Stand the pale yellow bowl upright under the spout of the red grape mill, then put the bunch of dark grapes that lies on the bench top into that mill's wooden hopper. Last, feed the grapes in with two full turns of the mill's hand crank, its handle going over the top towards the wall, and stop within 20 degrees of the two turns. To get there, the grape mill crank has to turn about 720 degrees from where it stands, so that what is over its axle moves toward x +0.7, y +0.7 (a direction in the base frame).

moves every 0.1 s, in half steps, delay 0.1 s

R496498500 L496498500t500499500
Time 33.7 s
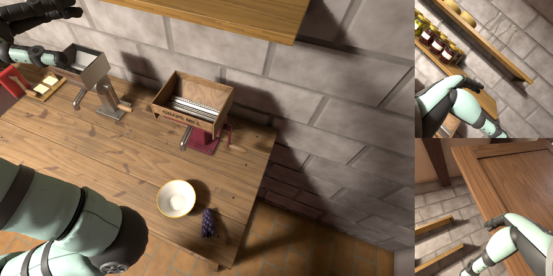C557 R490568204484505599589458517081t513490603i518589604m503590605e505618104 L461535309598501520520498402081t513510603i518411604m503411605e462596269

L504510502503500506500t500494501i500506501m500506500
L516528502505500513500t500489501i500511501m500512500
L529548505507498523500t500486501i500513501m500512500
L541564508509498529500t500496500i500505500m500502500
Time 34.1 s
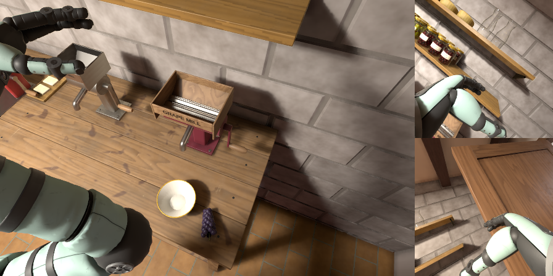C557 R490568204484505599589458517081t513490603i518589604m503590605e505618104 L464539309598508521521503402070t513502605i518420606m503419605e464598269

L547574507512498533500t500488500i500506500m500503500
Re500500500 L549580507512498533500t500498500i500501500m500503500e514578517
L549582507509498531500t500498500i500503500m500505500e510584517
L547584509509498531500t500495500i500503500m500502500e505586513
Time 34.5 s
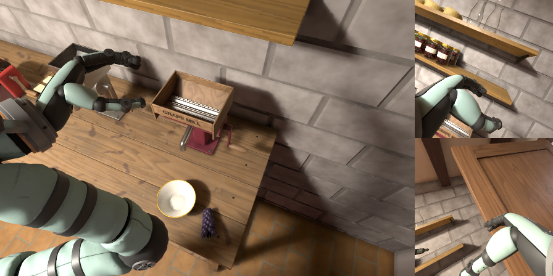C557 R490568204484505599589458517081t513490603i518589604m503590605e505618104 L475557311592529524520516403056t513494605i518426606m503424605e467614271

L547586507509498529500t501480498i500512500m500505500e500588514
R496496500 L547586505507500525500t500501500i500500499m500502500e494590515
L543588503507500523500i500497500e488590515
L538590502507500523500i500494500e482590516
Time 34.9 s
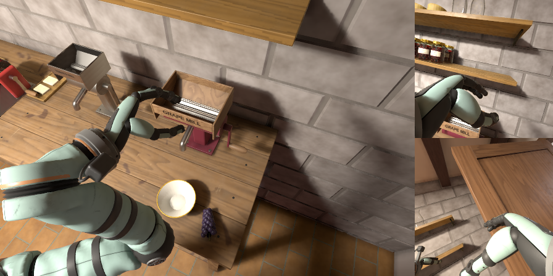C557 R490568204484505599589458517081t513490603i518589604m503590605e505618104 L486578312584547528517526405045t513486605i518431605m504427605e467633275

L536592502506500521500
L534592500506500521500
L528594499506500519500
L524596497506500519500e457582513
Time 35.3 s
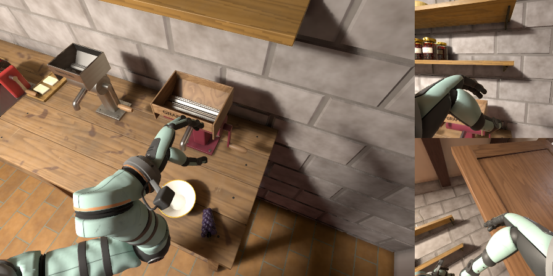C557 R490568204484505599589458517081t513490603i518589604m503590605e505618104 L495600313575558532513534407054t513494605i518427606m504427605e462653278

L518598496506498519500e451578513
L513598495504498518500e449574510
L509598491504500518500e446570506
L503598490504500518500e444566504
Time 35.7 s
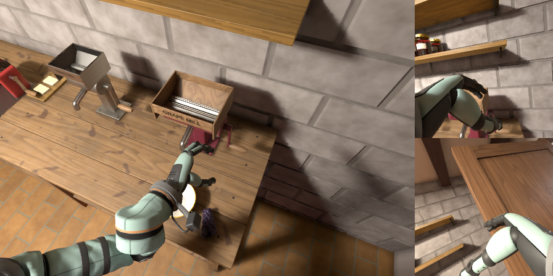C557 R490568204484505599589458517081t513490603i518589604m503590605e505618104 L499622311565567535509540409054t513494605i518427606m504427605e451671280

L497600490504500518500e440562502
L491600489506500517500e436558503
L485598488506500517500e434554501
L478596486504500518500e432548499
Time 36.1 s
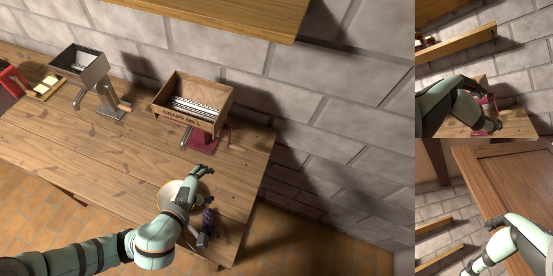C557 R490568204484505599589458517081t513490603i518589604m503590605e505618104 L498645309556573539504545411054t513494605i518427606m504427605e438685281

L470594485504500520500e429542498
L464592484504498520500e429538496
L458590484506498519500e427536496
L452586483506500521500e425532496
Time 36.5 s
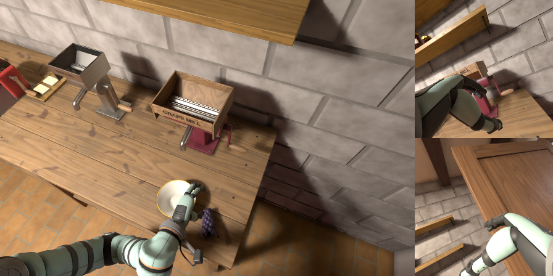C557 R490568204484505599589458517081t513490603i518589604m503590605e505618104 L491667305544579543498549413054t513494605i518427606m504427605e421695280

L446582484507500523500e425526494
L438578483507498523500e425520492
L432570483507498525500e425516492
L428564484507498527500e426512490
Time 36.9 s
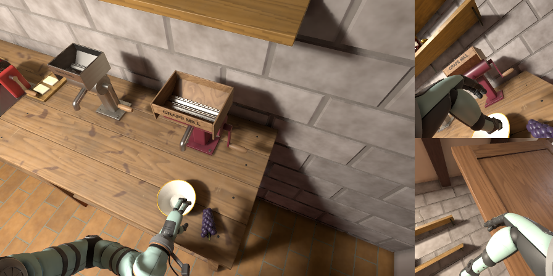C557 R490568204484505599589458517081t513490603i518589604m503590605e505618104 L478686302530583548490553416054t513494605i518427606m504427605e404701279

L430552487509498525500e433508491
L441540490506498521500e445504492
L459524494504498516500e465502494
L482508498e488500497
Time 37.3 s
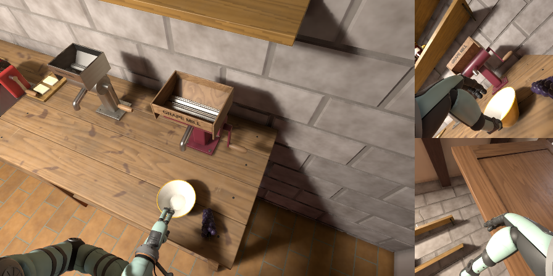C557 R490568204484505599589458517081t513490603i518589604m503590605e505618104 L464697299514584553481555418054t513494605i518427606m504427605e389703277

L496500498
hold
hold
hold
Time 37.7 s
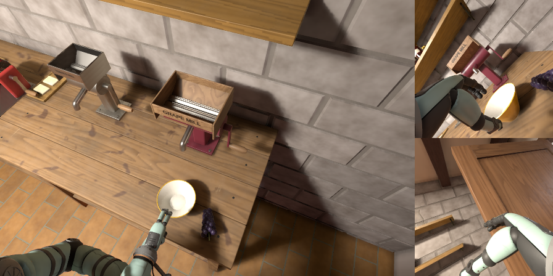C557 R490568204484505599589458517081t513490603i518589604m503590605e505618104 L463698299513584553480554419054t513494605i518427606m504427605e387703277

hold
L496494500
hold
hold
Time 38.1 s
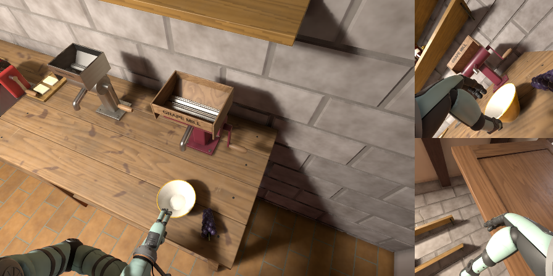C557 R490568204484505599589458517081t513490603i518589604m503590605e505618104 L463697299513584553480554418054t513494605i518427606m504427605e387703277

L498500502m500501500
L499518512t500495500i500505500m500506500
L503538524t500489500i500511500m500512500
L503548530t500489500i500511500
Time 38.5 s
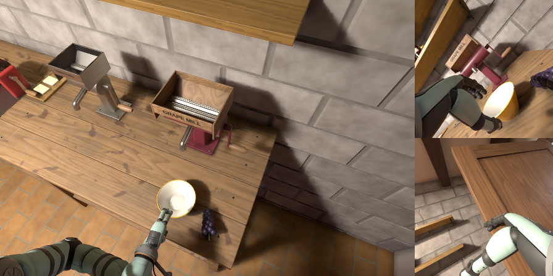C557 R490568204484505599589458517081t513490603i518589604m503590605e505618104 L463701300513584553480554418049t513492605i518430606m504430605e386703278

L505548530t500497500i500504500m500505500e487488526
L505538526t500497500i500503500m500502500e492488523
L502526520t500497499i500504499m500502499e496492515
L502520514t501485497i500511498m500505499e497494510
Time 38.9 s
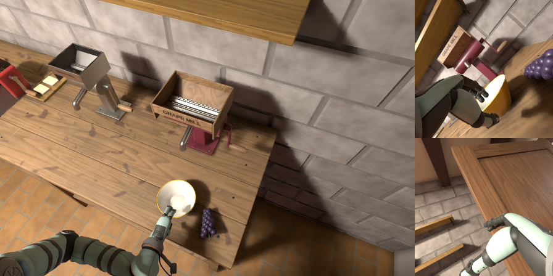C557 R490568205484505599589458517081t513490603i518589604m503590605e505618104 L465711307513584553480555419034t513485605i518438606m504438605e383701283

L501516510t500498500i500502500m500501500e499496508
L499508506i500498501e501498506
Li500495501e500500502
Lm500499500
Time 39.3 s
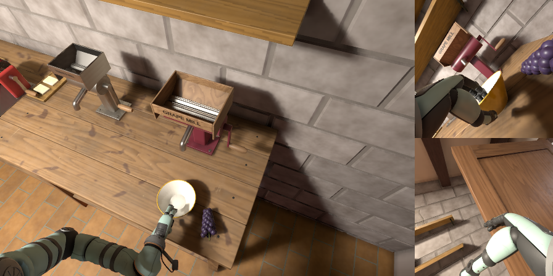C557 R490568204484505599589458517081t513490603i518589604m503590605e505618104 L465714309513584553480555419027t513480604i518441605m504440605e382700285

hold
Lt500496500i500504500m500503500
Lt500494500i500506500m500505500
Lt500494500i500506500
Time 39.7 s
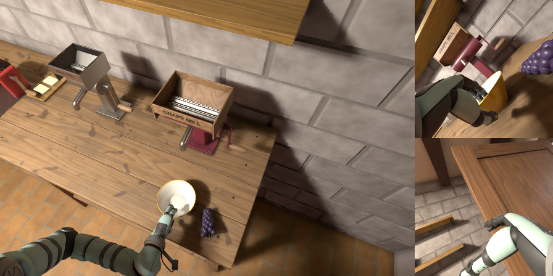C557 R490568204484505599589458517081t513490603i518589604m503590605e505618104 L465714309513584553480554418026t513480605i518441606m504441605e382700285

Lt500495500i500506500m500505500
Lt500495500i500506500m500505500
Lt500495500i500506500m500505500
Lt500495500i500507500m500505500
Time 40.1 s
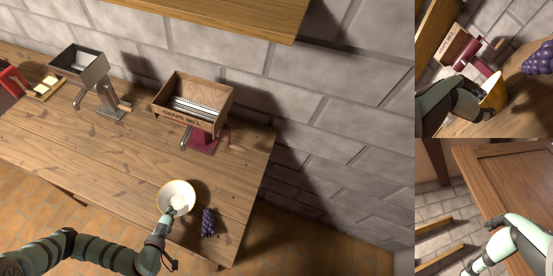C557 R490568204484505599589458517081t513490603i518589604m503590605e505618104 L465714309513584553480554418012t513473605i518448606m504448605e382700285

Lt500495500i500501499m500505500
Lt500495500m500501500
Lt500495500m500499500
Lt500498499i500503499m500501499
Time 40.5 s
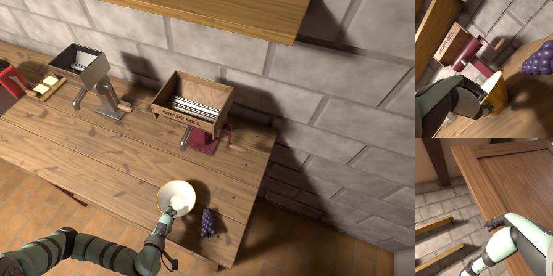C557 R490568205484505599589458517081t513490603i518589604m503590605e505618104 L465714309513584553480554418005t513467605i518449605m504450606e382700285

Lt500492497i500508498m500505498
Lt502483492i499514495m500508497
Lt503476487i499518492m500510496
hold
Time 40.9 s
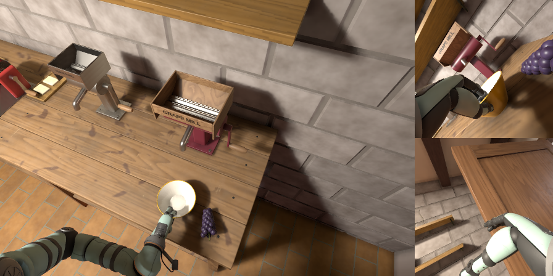C557 R490568205484505599589458517081t513490603i518589604m503590605e505618104 L465714309513584553480554418001t514465604i518452605m503452605e382700285

L498494498t501480490i497514494m501507497
L500488500504500500500t499481491i494512495
L500478504508500497500t499477489i495513495
L499466506512500497500t500483492i498510496m500506497
